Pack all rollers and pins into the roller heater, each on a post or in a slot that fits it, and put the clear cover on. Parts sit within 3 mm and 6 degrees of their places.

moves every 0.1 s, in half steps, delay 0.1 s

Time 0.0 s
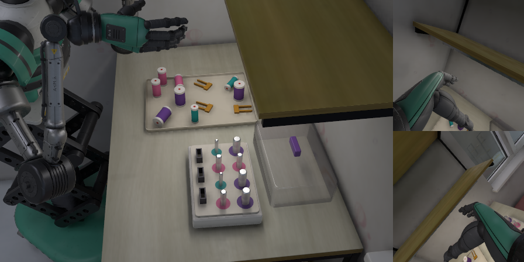C546 R483609444560516578578510438096t515488623i521606624m504606625r487607622l472604602e418676388 L502641542569553451440504420096t515512623i521394624m504394625r487393622l472396602e435698563

hold
Lm500502500
Li498500500m500519499r500511501l500502501
Li496500500m500544485r500542494l502524507
Li495500500m502556462r502564467l506554496
Li496500500m502543456r503553448l507562468
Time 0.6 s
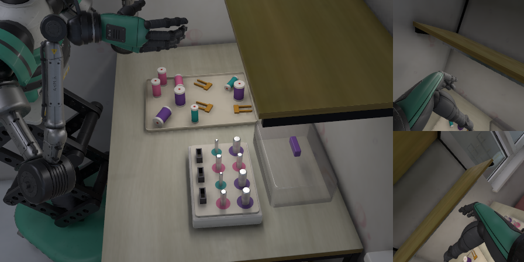C546 R483609444560516578578510438096t515488623i521606624m504606625r487607622l472604602e418676388 L502641542569553451440504420077t515512623i517395624m505446601r488448605l476435607e435698563

Lm502520467r502526452l504540454
Ll502514464
Lm500502493r500500492
Lm500500495l501500497
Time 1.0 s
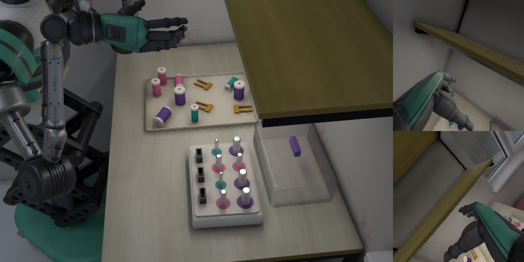C546 R483609444560516578578510438096t515488623i521606624m504606625r487607622l472604602e418676388 L502641542569553451440504420071t515512623i515395624m506457578r490460567l478462564e435698563

Lr500499499l501500498 B500497499
Ll501500498 B499491496
B497481493
R498500492 Ll500500498 B496472489
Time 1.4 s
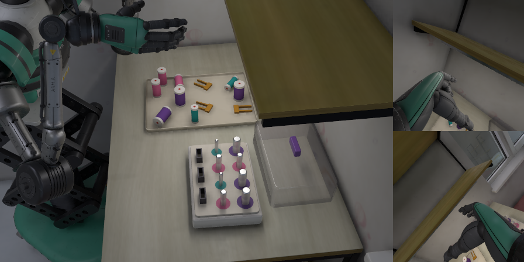C546 R482609441561517578577510437096t515488623i521606624m504606625r487607622l472604602e416676383 L502641538568553450439504421072t515512623i515395624m506456574r490460566l479462562e435698559

B495463486
B494457483
Ll500499499 B494451482
B493448480
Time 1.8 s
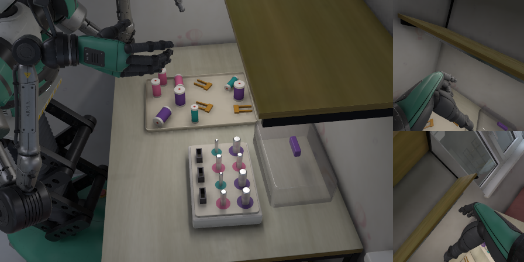C546 R474609417564516575574510434096t515488623i521606624m504606625r487607622l472604602e406676364 L499641513566553447435504424072t515512623i515395624m506456574r490460566l479461560e434698538

B492446479
B492447479
B493448480
B494451481
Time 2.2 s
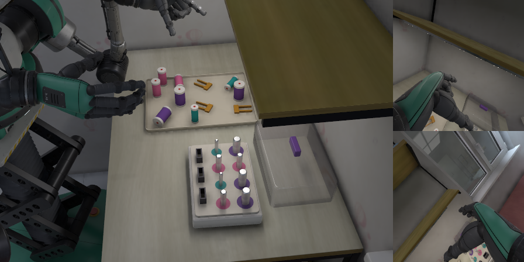C546 R463609387569516571570510429096t515488623i521606624m504606625r487607622l472604602e392676339 L494641482563553443431504428072t515512623i515395624m506456574r490460566l478461560e431698511

B494456483
B495463486
B496471489
B497480492
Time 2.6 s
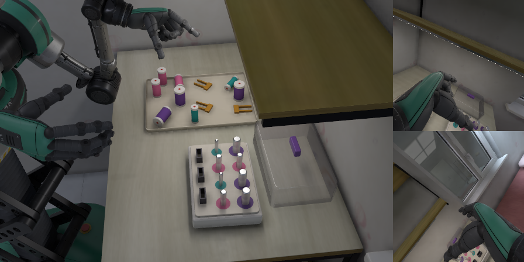C546 R454609367572516568567510426096t515488623i521606624m504606625r487607622l472604602e381676322 L489640460560553440428504431072t515512623i515395624m506456574r490460566l478461560e427698493

B499490495
hold
hold
hold
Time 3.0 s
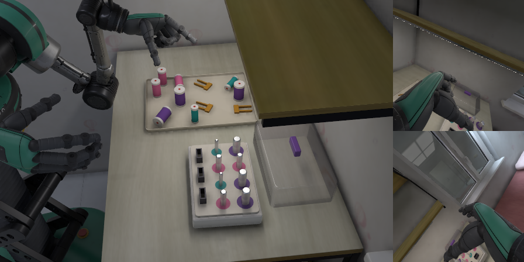C546 R453609365572517567566510426096t515488623i521606624m504606625r487607622l472604602e379676320 L489641458559553440427504432072t515512623i515395624m506456574r490460566l478461560e427698490

hold
hold
hold
hold
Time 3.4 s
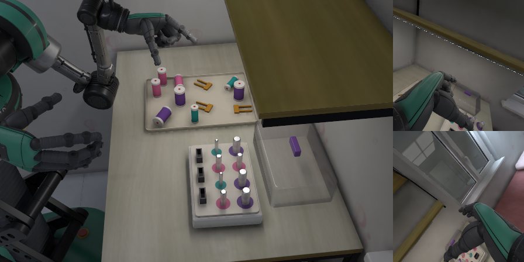C546 R453609364572516567566510426096t515488623i521606624m504606625r487607622l472604602e379676320 L488641457559553440427504432072t515512623i515395624m506456574r490460566l478461560e427698489

hold
L510500513t500495501i500510501
L526502527501502502500t500489501i500516501
L544506546505502504500t500489501i500516501
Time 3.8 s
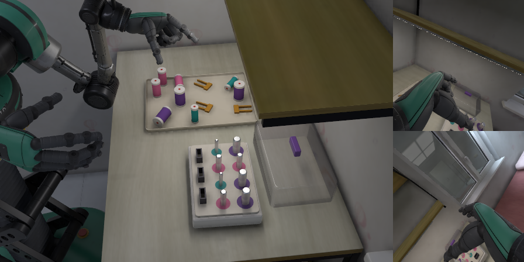C546 R453609364572516567566510426096t515488623i521606624m504606625r487607622l472604602e379676320 L491641460559554439427504432062t515507624i515404625m506456574r490460566l478461560e427698490

L560508564505502504500t500487500i500513500
L567514576505502504500t500487500i500507500
L571520581505502504500t500487500i500506500
L566528581506502506500t500495500i500505500
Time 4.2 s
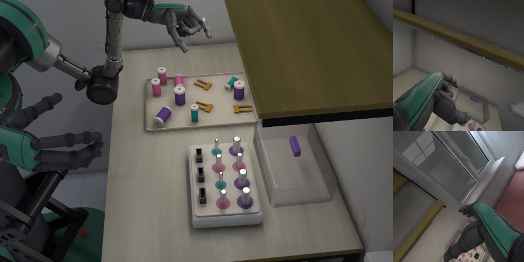C546 R453609364572516567566510426096t515488623i521606624m504606625r487607622l472604602e379676320 L505644475555558440425504434040t515492624i516416625m506456574r490460566l478461560e428696496

L562536582506502506500t501483499i501520498m500500498r500500498l501500498
L552548581506504506500t500497500i500502500m501500500r500500499l501500500
L540556581506504506500t500487499i500511499m500500499r500500499l500500499
L524566577507504507500t499505500i499491501m500500501r500500501l500500501
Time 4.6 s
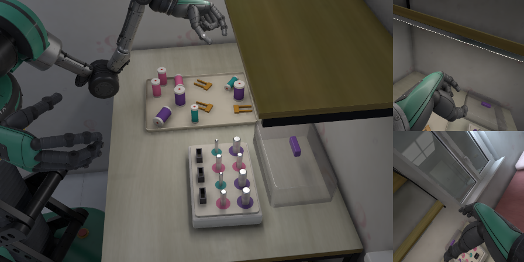C546 R453609364572516567566510426096t515488623i521606624m504606625r487607622l472604602e379676320 L516654492550563441423503437026t515482624i516426625m506457573r490460565l479461559e426696502

L506574571507502507500
L486580562509502506500m500500501
L468582555509504506500
L453582545507504507500
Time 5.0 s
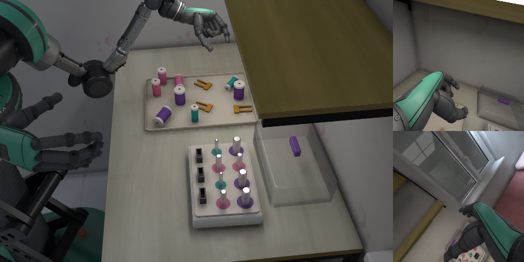C546 R453609364572516567566510426096t515488623i521606624m504606625r487607622l472604602e379676320 L514671506545569443421502439033t515486624i515420625m506457574r490460566l479461560e416702507

L443580537506504506500
L436580530506504506500
L431576526504504507500
L426574521504504507500
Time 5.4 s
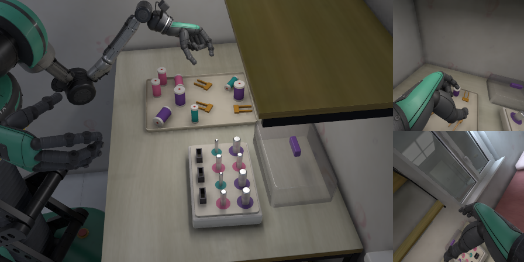C546 R453609364572516567566510426096t515488623i521606624m504606625r487607622l472604602e379676320 L500689513541573445419501441033t515486624i515420625m506457574r490460566l479461560e399709506

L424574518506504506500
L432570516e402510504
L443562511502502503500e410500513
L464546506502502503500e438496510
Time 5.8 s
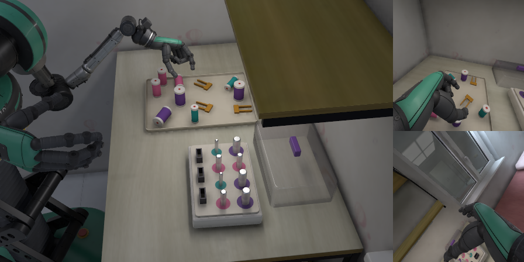C546 R453609364572516567566510426096t515488623i521606624m504606625r487607622l472604602e379676320 L486704517538576447418501443033t515486624i515420625m506457574r490460566l479461560e379712506

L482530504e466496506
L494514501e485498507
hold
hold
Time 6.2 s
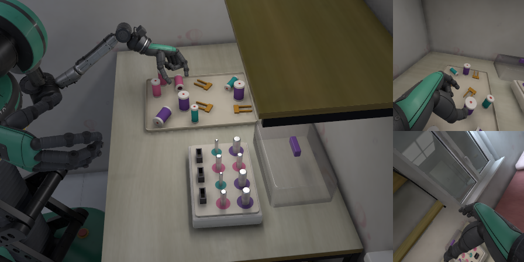C546 R453609364572516567566510426096t515488623i521606624m504606625r487607622l472604602e379676320 L483708517537576447418500443033t515486624i515420625m506457574r490460566l479461560e374712507

hold
hold
L503502493500492500500e496500498
L507502484501484502500e491500496
L511504472501474502500e488498496
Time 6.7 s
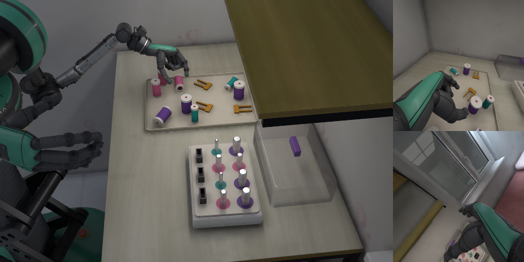C546 R453609364572516567566510426096t515488623i521606624m504606625r487607622l472604602e379676320 L484708517538577448420500440033t515486624i515420625m506457574r490460566l479461560e373712506

L515506463500464500500e488500496
L515510463500464500500e493502493
L513514468500470500500e500502493
L508514479500480500500e499500498
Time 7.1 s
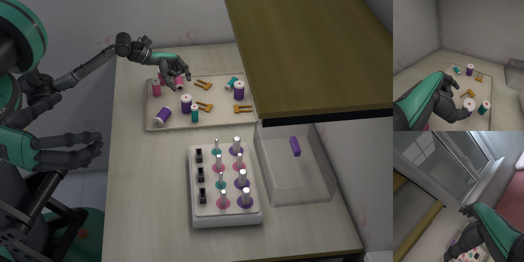C546 R453609364572516567566510426096t515488623i521606624m504606625r487607622l472604602e379676320 L487710510549577459437500423033t515486624i515420625m506457574r490460566l479461560e372712505

L504514491500490500500e496498505
L501508497e497498507
hold
hold
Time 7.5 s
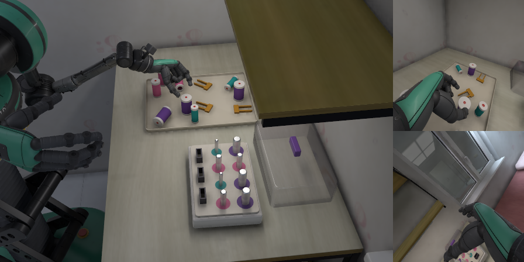C546 R453609364572516567566510426096t515488623i521606624m504606625r487607622l472604602e379676320 L488712508552577463442500418033t515486624i515420625m506457574r490460566l479461560e371712506

hold
hold
L504510495e499496510
L508522490e497496511
L510534489e493494511
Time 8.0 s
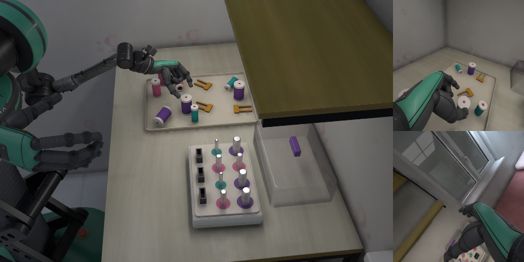C546 R453609364572516567566510426096t515488623i521606624m504606625r487607622l472604602e379676320 L489715507552577463442500418033t515486624i515420625m506457574r490460566l479461560e371711507

L506538491500498500500e491496505
L504534495
L499524498
L499512498
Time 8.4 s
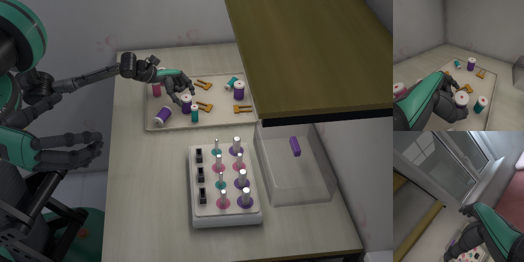C546 R453609364572516567566510426096t515488623i521606624m504606625r487607622l472604602e379676320 L490721506552577463443500418033t515486624i515420625m506457574r490460566l479461560e369711507

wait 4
Lt500494500i500505500
hold
Li500505500
Lt500496500i500505500
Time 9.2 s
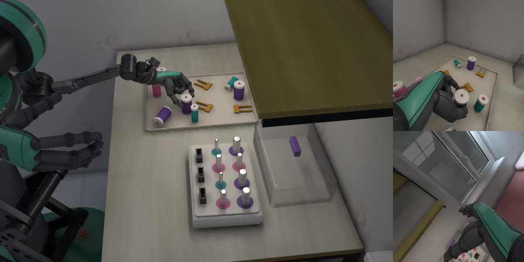C546 R453609364572516567566510426096t515488623i521606624m504606625r487607622l472604602e379676320 L490722506552577463443500418026t515481624i515425625m506457574r490460566l479461560e369711507

Lt500497500i500505500
Lt500497500i500505500
Lt500496500i500505500
Lt500501500i500501500
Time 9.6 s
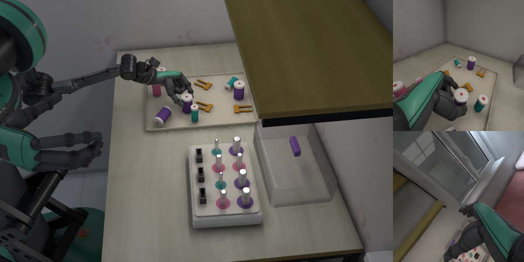C546 R453609364572516567566510426096t515488623i521606624m504606625r487607622l472604602e379676320 L490722506552577463443500418022t515480624i515429626m506457574r490460566l479461560e369711507

Lt500496500i500505499r500500499l500500499
Lt501492499i501509498m500500497r500500497l500500497
Lt501488498i501511497l501500497
Lm500500497r500500497
L500494500t501488497i502512497m500500497r500500497l501499497
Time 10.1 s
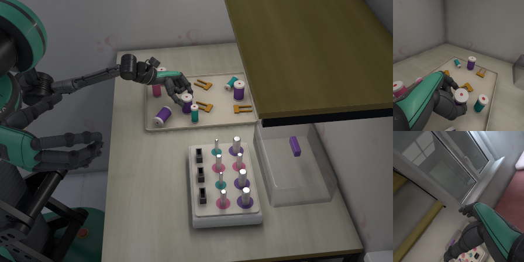C546 R453609364572516567566510426096t515488623i521606624m504606625r487607622l472604602e379676320 L490722506552577463443499418020t515478624i515431625m506457571r490460563l479461557e369711507

L500486500m500500497
L500474500m500500497r500500497
L500460500i501512498m500500497r500499497l500500498
L500448500
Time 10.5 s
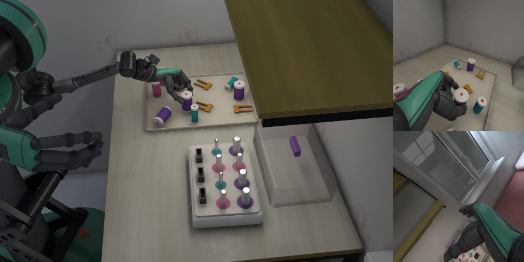C546 R453609364572516567566510426096t515488623i521606624m504606625r487607622l472604602e379676320 L490716506552577463443499418019t515478624i516430625m506456567r490459559l479460554e371711508

L502442496m500500497r500499497l500499498
L507440484e538500512
L514434466m500500497r500499498l500499498e554500507
L521432450e569500498
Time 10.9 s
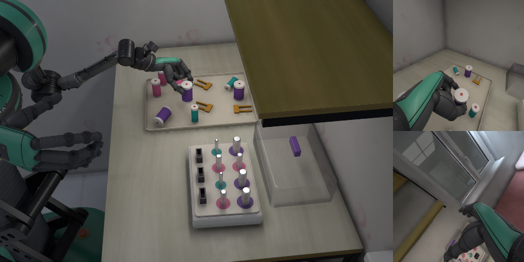C546 R453609364572516567566510426096t515488623i521606624m504606625r487607622l472604602e379676320 L491704502552577463443499418019t515478624i515431626m506456565r490458557l478459552e379711510

L528430434e584498488
L530434423m500499499r500499499e592496481
L531436420
L532440417
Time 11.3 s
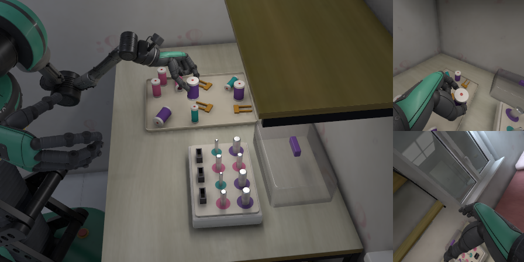C546 R453609364573516567566510426096t515488623i521606624m504606625r487607622l472604602e379676320 L498690486552577463443499418020t515478624i515431626m506456563r490457556l478459551e398710506

L532446415
L535452411
L536458410
L537464407
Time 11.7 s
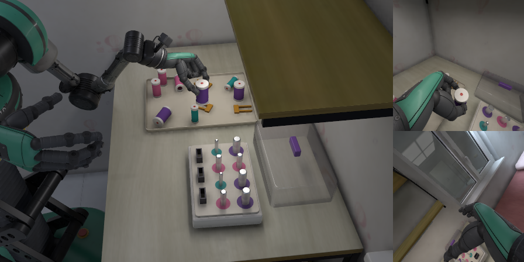C546 R453609364573516567566510426096t515488623i521606624m504606625r487607622l472604602e379676320 L505679467552577463443499418020t515478624i515431626m506455563r490457556l478459551e416705495

L536472405e557468447
L537478403501502497500e551466453
L537484403e551462464
L537492403e551456471
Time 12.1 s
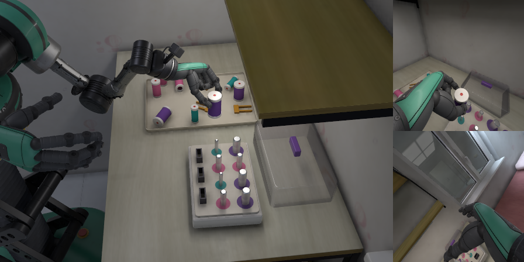C546 R453609364573516567566510426096t515488623i521606624m504606625r487607622l472604602e379676320 L513675446552577463442500418020t515478624i515431626m506455563r490457556l478459551e428697484

L538500404e552448478
L539506403e551444480
L539512406e542446469
L539516406e526456447
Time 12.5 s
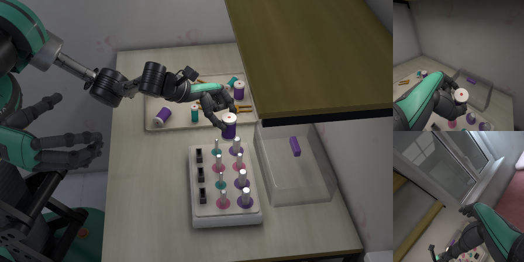C546 R453609364573516567566510426096t515488623i521606624m504606625r487607622l472604602e379676320 L522676425552577464442500418020t515478624i515431626m506455563r490457556l478459551e438686478

L536520405e514464431
L531528416e505472436
L525536433e500480451
L516546457
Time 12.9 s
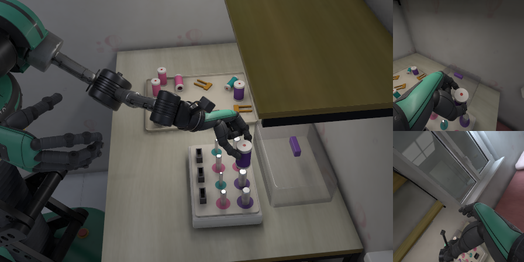C546 R453609364573516567566510426096t515488623i521606624m504606625r487607622l472604602e379676320 L529681407552577463442500418020t515478624i515431626m506455563r490457556l478459551e440679465

L507552481
L501548495
L499534498
L500518500
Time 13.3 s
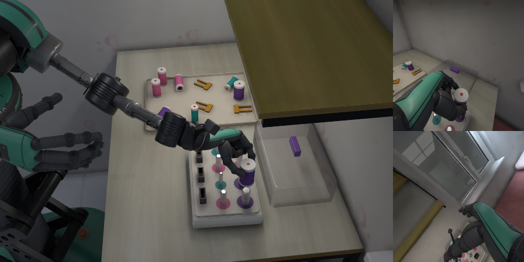C546 R453609364572516567566510426096t515488623i521606624m504606625r487607622l472604602e379676320 L530691404552577463442500418020t515478624i515431626m506455563r490457556l478459551e438681464

L500508500
hold
hold
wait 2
L500504500
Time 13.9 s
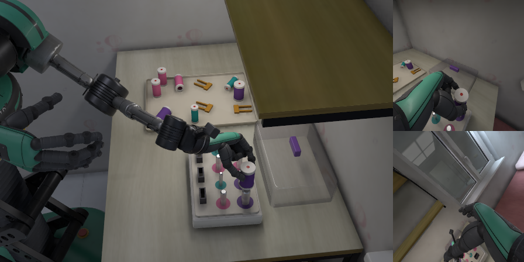C546 R453609364572516567566510426096t515488623i521606624m504606625r487607622l472604602e379676320 L530692404552577463442500418020t515478624i515431626m506455563r490457556l478459551e438682464

L500510500
L501516497
L501520495499500503500
L500520496
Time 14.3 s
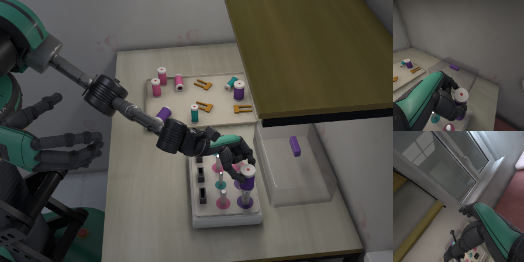C546 R453609364572516567566510426096t515488623i521606624m504606625r487607622l472604602e379676320 L530695404551577463442499418020t515478624i515431626m506455563r490457556l478459551e437682463

L499520498
L500524500
L500528500
L498536501
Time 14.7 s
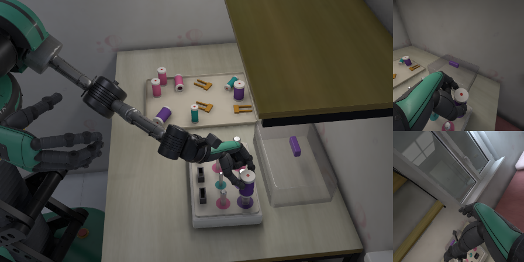C546 R453609364572516567566510426096t515488623i521606624m504606625r487607622l472604602e379676320 L530701403551578463442499418020t515478624i515431626m506455563r490457556l478459551e436684463

L498540501
L500538500
L500530500
L498522501
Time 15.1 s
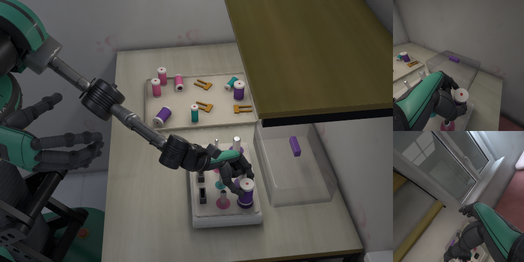C546 R453609364572516567566510426096t515488623i521606624m504606625r487607622l472604602e379676320 L530709403551578463442499418020t515478624i515431626m506455563r490457556l478459551e435686463

L498512501
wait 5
Lt500494499i501506499
L500500500t499500500i500501500
Lt500501500i500499500
L500496500t500501500i500498500
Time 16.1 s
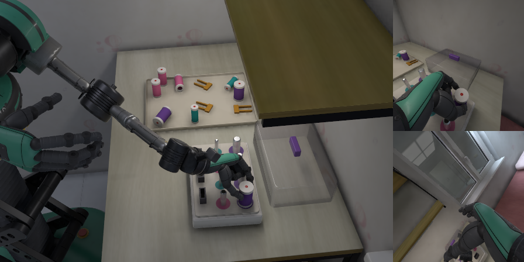C546 R453609364572516567566510426096t515488623i521606624m504606625r487607622l472604602e379676320 L530710403551578463442499418022t515480624i516430626m506455563r490457556l478459551e434686463

L501488502t500502500i500498500
L501476502t500503500i500497500e509492506
L499460505503502501500t500507500i500491500m500501504r500500503l500500502
L494450513508504502500i500492500m500502507r500501504l500501503
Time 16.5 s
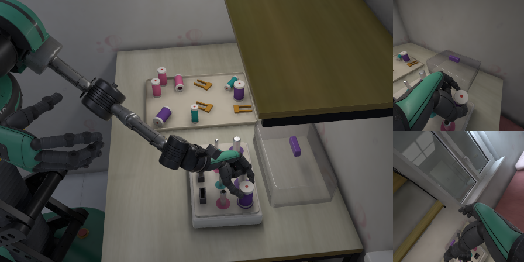C546 R453609364572516567566510426096t515488623i521606624m504606625r487607622l472604602e379676320 L530704404550578463441500419029t515484624i516424626m506456565r490457557l478459552e436685464

L488456533519512505500t500503500m500502508r500502507l501502506
L483466553529520508500m500500506
L478478567537526510500m500499505r499500504l500500503
L473486575542528512500r500500502l500500502
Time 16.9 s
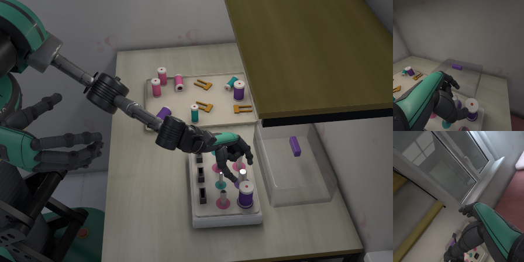C546 R453609364572516567566510426096t515488623i521606624m504606625r487607622l472604602e379676320 L526698414542586473431511428033t515486624i516420626m506457572r490459563l479461557e438686474

L468492578545530512500r500500502l500500502e506502579
L465492577545530512500e503498582
L461496578545530512500e498496581
L457500575545530512500r500501501e493496581
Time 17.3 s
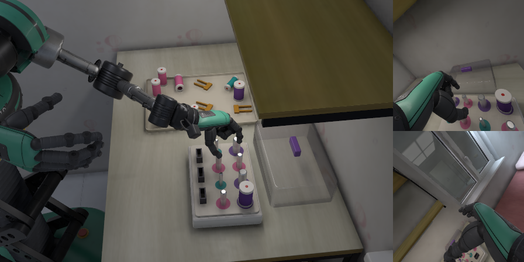C546 R453609364572516567566510426096t515488623i521606624m504606625r487607622l472604602e379676320 L518697432531595495416525452033t515486624i516420626m506456574r490459565l478461559e438686491

L450504575545530512500
L445508576545530512500
L441512576545530512500
L435516575545530512500
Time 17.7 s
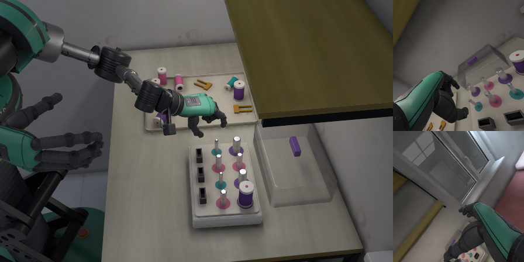C546 R453609364572516567566510426096t515488623i521606624m504606625r487607622l472604602e379676320 L507698449525594521406529482033t515486624i516420626m506456574r490460566l478461559e434685509

L431518575543530513500
L427522573543530513500e463470586
L425526569542528512500e461464582
L422530569541526513500e456460578
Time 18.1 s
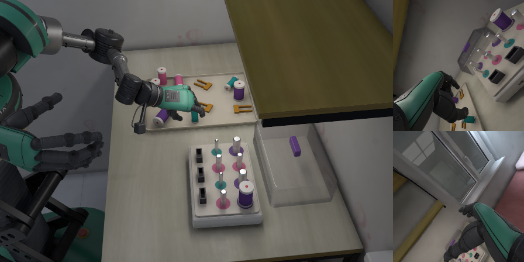C546 R453609364572516567566510426096t515488623i521606624m504606625r487607622l472604602e379676320 L489703468526584547403521516033t515486624i516420626m506456574r490460566l478461559e426679527

L421534567540526511500
L420536565540526511500
L423542561537524510500
L431544556532520511500
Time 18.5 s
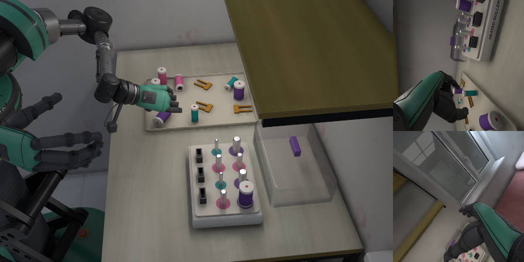C546 R453609364572516567566510426096t515488623i521606624m504606625r487607622l472604602e379676320 L474709481530572563407508536033t515486624i516420626m506456574r490460566l478461559e416669542

L449546543524516509500
L467546527515510505500
L484538512507506503500
L495526503
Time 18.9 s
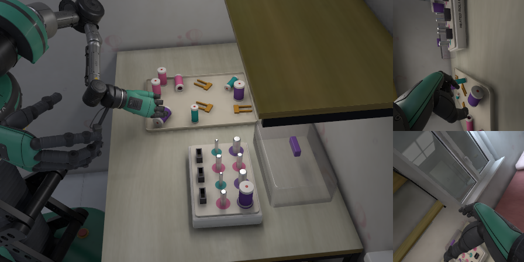C546 R453609364572516567566510426096t515488623i521606624m504606625r487607622l472604602e379676320 L467719488534565569411499545033t515486624i516420626m506456574r490460566l478461559e411665546

hold
L500504500500498500500
hold
hold
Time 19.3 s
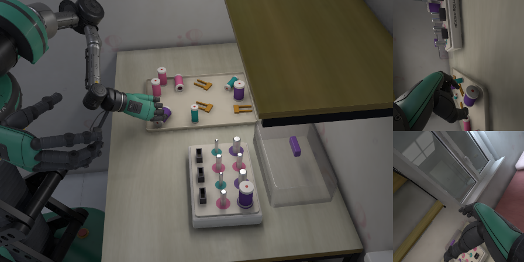C546 R453609364572516567566510426096t515488623i521606624m504606625r487607622l472604602e379676320 L467720487533565569410499544033t515486624i516420626m506456574r490460566l478461559e411666546

hold
L505508504
L510520505501500497500
L509532506
L505536504
